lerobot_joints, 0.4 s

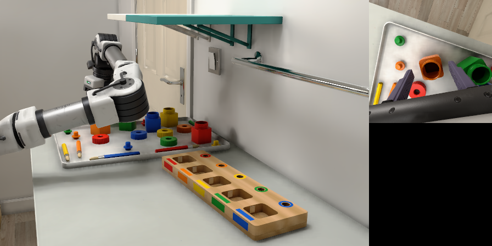R joints 15 102 -71 103 -68 94 -28, 583 327 82, -11 18 -98, 86 52 0, 71. Torso joints 533. Base. Camera 355 -1025 402, 35 90 -26, 93 -36 1
{"j1.pos": 15.2, "j2.pos": 101.5, "j3.pos": -71.2, "j4.pos": 103.2, "j5.pos": -67.9, "j6.pos": 94.4, "j7.pos": -28.0, "grip.pos": 65, "t1.pos": 533.0, "forward.pos": 0.0, "left.pos": 0.0, "turn_left.pos": 0.0}

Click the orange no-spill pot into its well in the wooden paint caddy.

{"j1.pos": 17.1, "j2.pos": 97.7, "j3.pos": -73.2, "j4.pos": 106.3, "j5.pos": -70.2, "j6.pos": 90.8, "j7.pos": -28.4, "grip.pos": 65, "t1.pos": 533.1, "forward.pos": -0.1, "left.pos": -0.1, "turn_left.pos": 0.0}
